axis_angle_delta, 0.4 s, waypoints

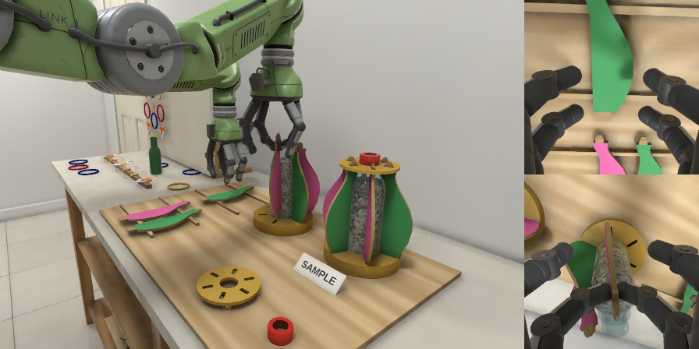R 526 -168 942, 0 2 -100, -29 96 2, 59, tips 18 -38 147, 18 37 147, -18 10 143, -18 -6 141. L 600 59 829, 0 0 -100, -17 -98 0, 49, tips 18 33 146, 18 -32 146, -18 -32 147, -18 32 146. Base. Camera 35 -583 1066, 71 65 -27, 67 -74 1

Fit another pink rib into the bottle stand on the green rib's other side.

right position: 0.1 0.0 0.1; rotation: 0.93 0.35 0.12 2.5; thumb: 0.0 0.0 0.0; index: 0.0 0.0 0.0; middle: 0.0 -1.5 -0.8; ring: 0.0 1.4 -0.7
left position: 0.0 0.0 0.0; gripper: 4.9; thumb: 0.0 0.0 0.0; index: 0.0 0.0 0.0; middle: 0.0 0.0 0.0; ring: 0.0 0.0 0.0
base: 0.0 0.0 0.0
